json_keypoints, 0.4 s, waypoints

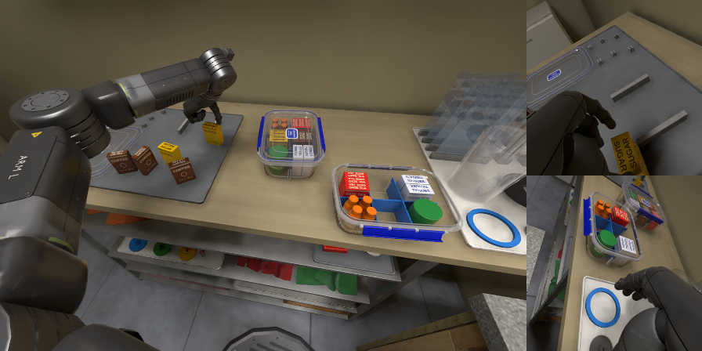R 460 -480 1021, 0 1 -100, 26 97 1, 96, tips 15 -12 123, 21 106 124, 4 106 125, -13 107 122, -28 104 102. L 617 403 950, 26 0 -97, 3 -100 1, 37, tips 15 -11 124, 16 -83 125, 6 -43 74, -10 -40 66, -21 -39 60. Base. Head 19 43. Camera 111 27 1336, 63 24 -74, 33 -94 -3
{"right": {"points": [459.7, -480.3, 1141.0, 444.6, -535.6, 1020.7, 474.5, -423.6, 1021.3], "thumb": [15.0, -12.1, 123.1], "index": [21.1, 105.7, 124.2], "middle": [4.0, 106.3, 125.3], "ring": [-12.5, 106.7, 121.6], "little": [-28.1, 104.4, 102.2]}, "left": {"points": [586.0, 403.4, 1066.0, 618.0, 374.2, 950.5, 616.2, 431.5, 949.8], "thumb": [14.7, -10.9, 124.3], "index": [15.5, -83.1, 124.9], "middle": [6.3, -43.3, 74.3], "ring": [-9.8, -39.9, 66.1], "little": [-21.5, -38.9, 59.6]}, "base": [0.0, 0.0, 0.000], "head": [0.340, 0.751]}

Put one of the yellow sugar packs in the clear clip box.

{"right": {"points": [459.8, -480.2, 1141.0, 444.6, -535.5, 1020.7, 474.5, -423.4, 1021.3], "thumb": [14.9, -12.0, 123.1], "index": [21.1, 105.6, 124.3]}, "left": {"points": [586.6, 403.5, 1046.0, 618.7, 372.4, 930.5, 616.7, 433.3, 929.7], "thumb": [14.7, -7.9, 124.3], "index": [14.5, -85.1, 124.9], "middle": [6.3, -43.8, 74.3], "ring": [-9.8, -40.1, 65.6], "little": [-21.3, -38.9, 59.6]}, "base": [0.1, 0.2, 0.000]}
